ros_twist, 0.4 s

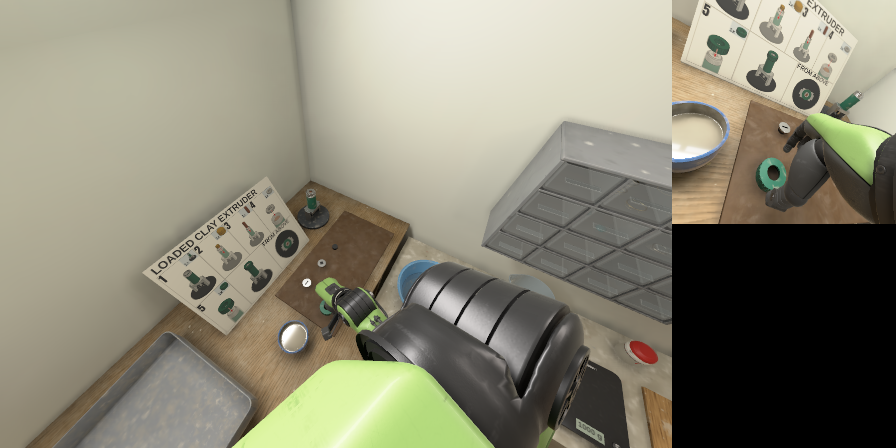R 314 -174 56, 0 0 -100, 100 -5 0, 41, tips 15 8 125, 15 85 126, 6 44 74, -10 40 66. Base. Head -38 52. Camera 109 -47 754, 49 -38 -78, -62 -79 0

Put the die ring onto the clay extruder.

twist: {linear: {x: 0.005, y: 0.000, z: -0.054}, angular: {x: 0.00, y: 0.00, z: 0.00}}
gripper: {position: 0.037}
thumb: {thumb_x: 0.000, thumb_y: 0.010, thumb_z: 0.000}
index: {index_x: 0.000, index_y: -0.008, index_z: 0.000}
middle: {middle_x: 0.000, middle_y: 0.000, middle_z: 0.000}
ring: {ring_x: 0.000, ring_y: 0.000, ring_z: 0.000}
cmd_vel: {linear: {x: 0.000, y: 0.000}, angular: {z: 0.000}}
head: {pan: 0.00, tilt: 0.00}
